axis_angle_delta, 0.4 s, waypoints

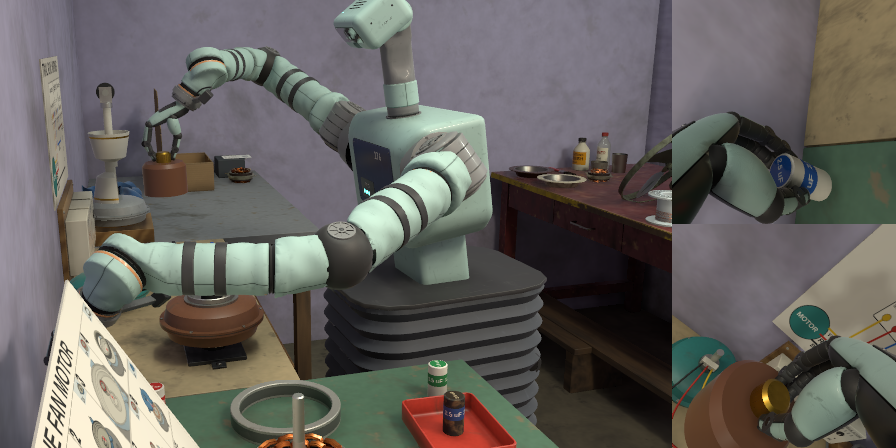R 478 -260 302, 0 0 -100, 98 -21 0, 20, tips 11 23 104, 18 57 106, 3 53 104. L 679 280 70, 9 8 -99, -66 75 0, 20, tips 12 -24 104, 20 -58 105, 4 -55 104. Base. Camera 649 1285 527, -33 -91 -24, -94 34 0

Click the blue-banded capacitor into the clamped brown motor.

right position: 0.0 0.0 0.0; rotation: 0.95 -0.32 -0.02 0.1; gripper: 0.5; thumb: 0.5 2.3 -0.8; index: -0.1 -2.0 -0.7; middle: 0.0 -0.3 -0.1
left position: -4.5 -3.3 6.1; rotation: -0.04 0.01 1.00 8.7; gripper: 0.5; thumb: 0.4 -3.3 -1.6; index: -0.2 2.1 -0.7; middle: 0.1 1.6 -0.7
base: 0.0 0.0 0.0
